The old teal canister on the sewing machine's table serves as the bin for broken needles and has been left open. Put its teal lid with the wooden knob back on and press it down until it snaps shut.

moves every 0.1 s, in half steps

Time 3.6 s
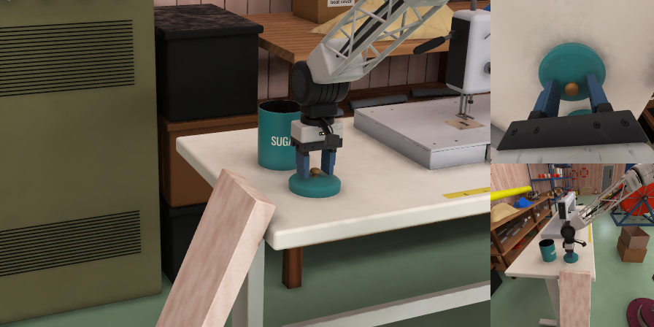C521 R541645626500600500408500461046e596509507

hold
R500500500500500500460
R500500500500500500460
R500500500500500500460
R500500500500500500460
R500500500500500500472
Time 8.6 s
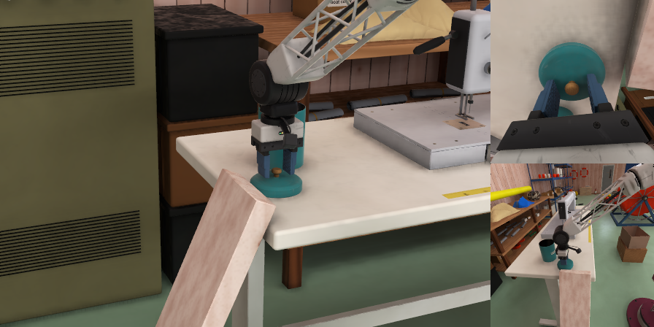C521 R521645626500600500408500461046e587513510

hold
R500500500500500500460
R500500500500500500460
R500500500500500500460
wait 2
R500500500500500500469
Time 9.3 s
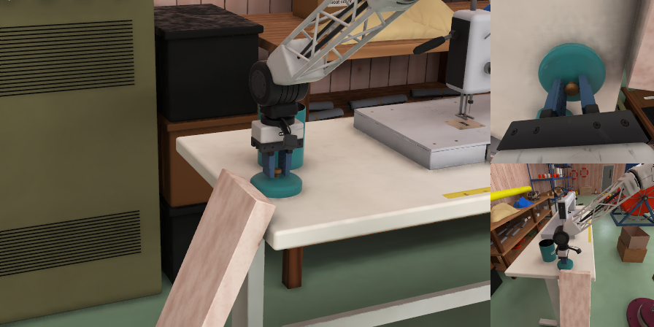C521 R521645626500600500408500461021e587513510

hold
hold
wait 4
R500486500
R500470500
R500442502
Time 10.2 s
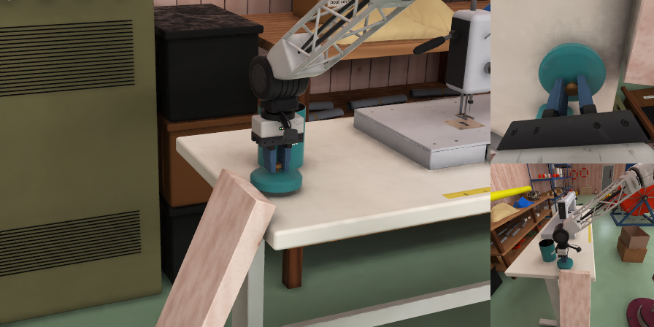C521 R521642626500600500408500461019e587512509

R501420504
R502400509
R501396513
R502394517
R502392525
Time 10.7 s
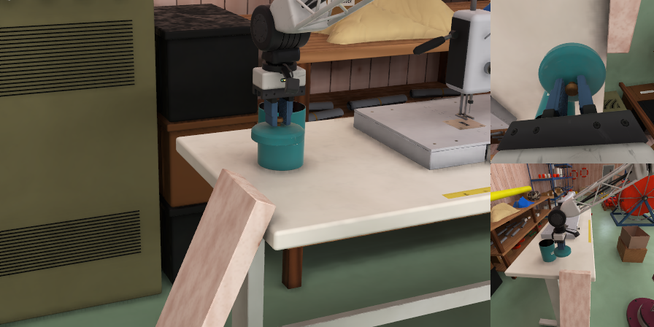C521 R521615629500600500408500461019e592507503

R505396536
R506406551
R507428570
R509454587
R511490598
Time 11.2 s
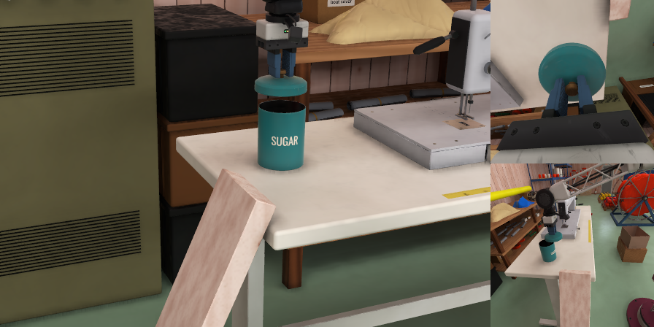C521 R523596646500600500408500461019e592508508

R511522598
R508542582
R505544561
R504538540
R502526523
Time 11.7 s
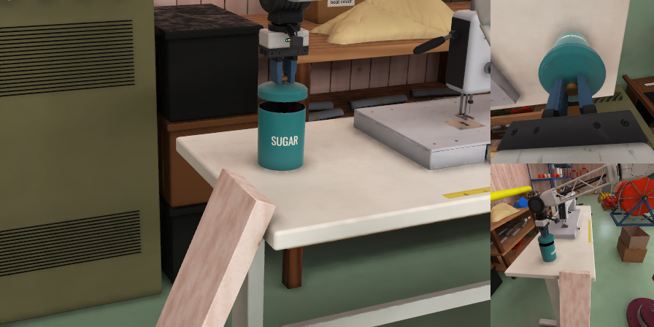C521 R525605663500600500408500461019e588518524

R501512511
hold
R500500500
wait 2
R498506500
R498512500
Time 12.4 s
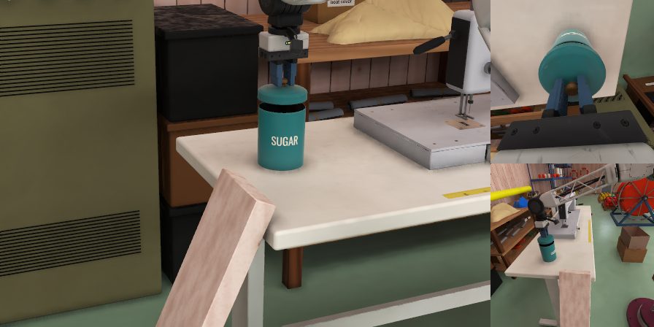C521 R525607664500600500408500461019e588519525

R500518500
R500518500
R500518500
R500516500
R500514500
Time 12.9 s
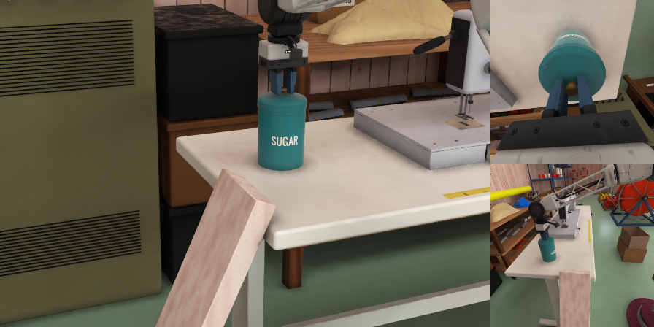C521 R525611664500600500408500461019e588520526

R500512500
R500508500
hold
hold
hold
R500504500
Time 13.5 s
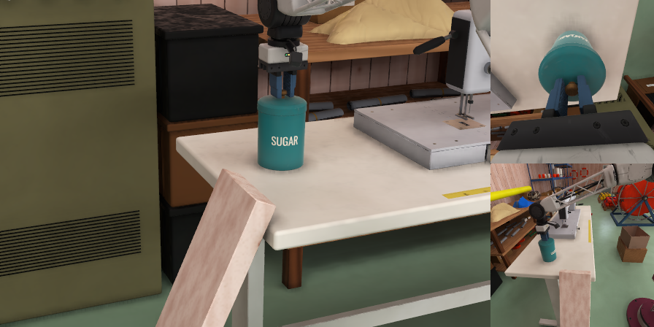C521 R525613664500600500408500461019e588520527

R500508500
R500510500
R500510500
R500510500
R500512500
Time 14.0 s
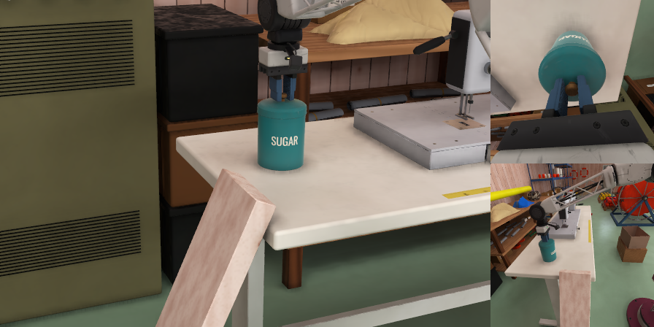C521 R525615664500600500408500461019e587521527

R500514500
R500518500
hold
hold
R500512500
R500508500
R500506500
R500506500500500500512
hold
R500504500
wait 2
R500490500
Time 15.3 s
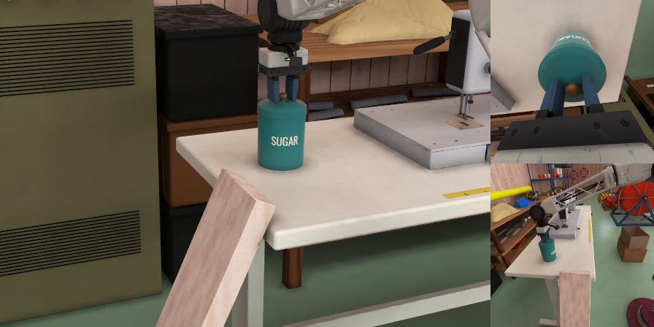C521 R525615664500600500408500461031e587521527

R500476500500500500540
R500454500500500500540
R500438500500500500540
R500420500500500500534
R500416500
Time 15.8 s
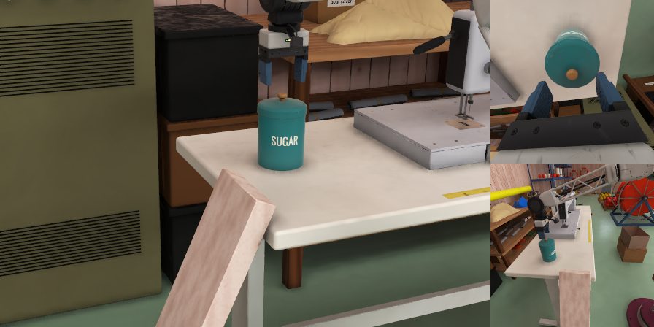C521 R525603664500600500408500461071e588518525

R500424500
R500440500
R500456500
R500472500
R500488500
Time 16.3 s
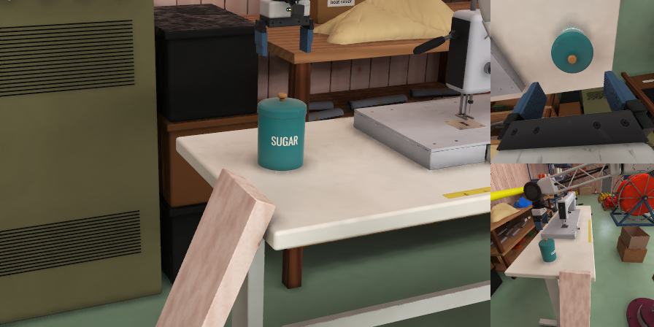C521 R525588664500600500408500461094e589516523

hold
hold
hold
hold
hold
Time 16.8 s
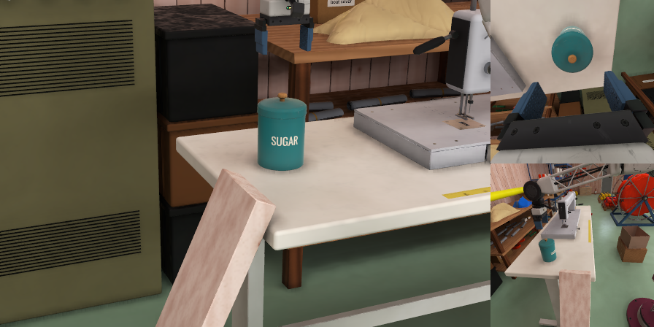C521 R525588664500600500408500461094e589516523

hold
hold
hold
hold
hold
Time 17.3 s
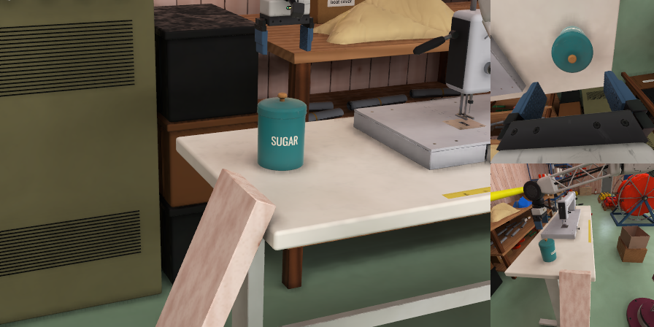C521 R525588664500600500408500461094e589516523

done
